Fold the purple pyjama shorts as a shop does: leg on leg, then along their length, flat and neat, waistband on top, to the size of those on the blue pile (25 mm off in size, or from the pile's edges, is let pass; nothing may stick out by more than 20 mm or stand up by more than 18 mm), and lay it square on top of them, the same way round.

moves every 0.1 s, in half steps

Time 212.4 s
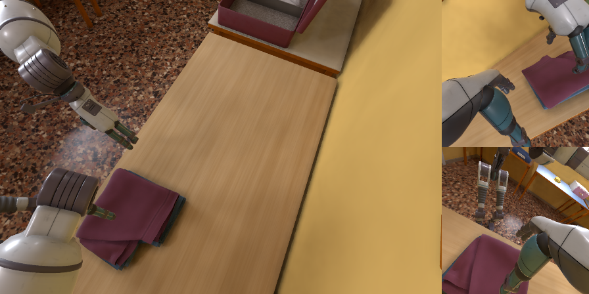C566 R412672276517598491414519546119t521486652i530630653m506630655e398620167 L415671333495600502409494542119t521514652i530370654m505370654e320618432

R495492502
hold
hold
R500500500
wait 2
R504502495 L504500495
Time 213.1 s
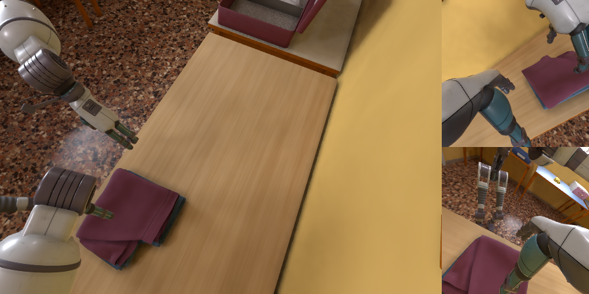C566 R412671276517598491413519546119t521486652i530630653m506630655e398620167 L415671333495600502409494542119t521514652i530370654m505370654e320618432

R507502488 L507502488
R514506478 L514506478501498503500
R517508470e490500478 L520508469
R522512464e489502476 L525510461503500503500
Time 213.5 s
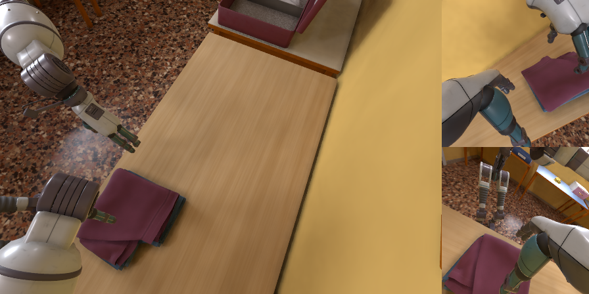C566 R414672272517598491414519546119t521486652i530630653m506630655e397620165 L417672330494600503409493541119t521514652i530370654m505370654e326618430

R524514458500498500500e488504473 L528514455503500503500e555494467
R525516456e486508472 L530516454502500505500e558492466
R528516455500498500500e484506471 L533516453502500505500
R527520457500498500500 L530520454502500505500
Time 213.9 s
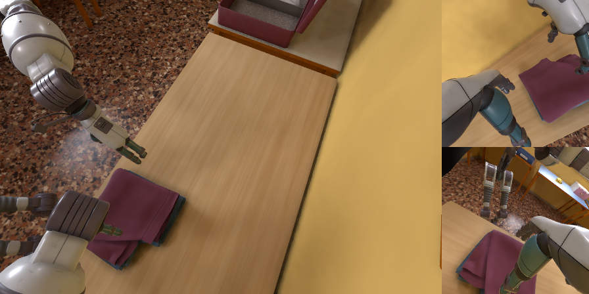C566 R419675264517598491413519545119t521486652i530630653m506630655e394622159 L423675321490599504409489541119t521514652i530370654m505370654e337617423

R527520457 L530518454503498503500
R526522459498498499500 L530520456503498503500
R525522461498496499500 L530520456503500503500
R525522461 L530522456500500504500
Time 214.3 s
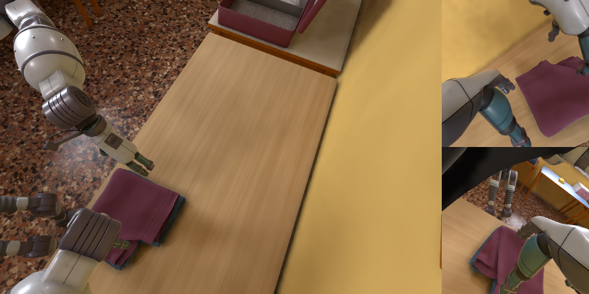C566 R424679255517598491412519544119t521486652i530630653m506630655e391624155 L429679312487599506410485540119t521514652i530370654m505370654e348618415

R525522461500498500500e487504479 L530522456500500504500
R525524461e487502479 L529524458502500505500
R525524461500498500500 L529522458503500503500e544498458
R526524459 L531524457503498503500
